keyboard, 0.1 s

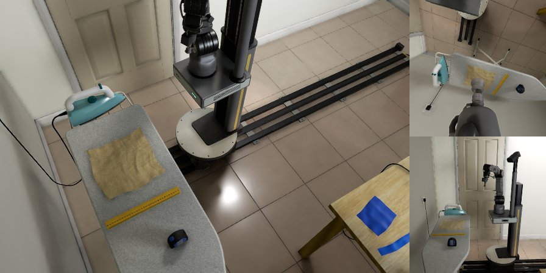R -30 809 918, -13 99 -4, 86 9 -50, 40. Base. Camera 2091, 3 83 55, 100 -4 0

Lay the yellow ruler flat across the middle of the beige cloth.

B 30 -2 0.8
